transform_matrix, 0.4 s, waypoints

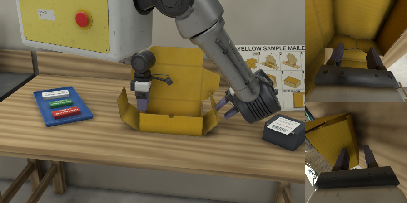R 459 -272 78, -25 65 -72, 25 -68 -69, 41. L 349 21 85, 0 0 -100, -93 -36 0, 62. Base. Camera -663 -528 608, 82 41 -41, 46 -89 2
right matrix: 0.935 0.254 -0.246 0.459 0.354 -0.677 0.645 -0.272 -0.003 -0.691 -0.723 0.078; gripper: 0.041
left matrix: 0.362 -0.932 0.003 0.349 -0.932 -0.362 0.000 0.021 0.001 -0.002 -1.000 0.085; gripper: 0.062
base: 0.000 0.000 0.000

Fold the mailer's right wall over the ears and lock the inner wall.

right matrix: 0.935 0.250 -0.252 0.439 0.355 -0.668 0.654 -0.221 -0.004 -0.701 -0.713 0.090
left matrix: 0.362 -0.932 -0.001 0.347 -0.932 -0.362 0.000 0.021 0.000 0.001 -1.000 0.080; gripper: 0.060
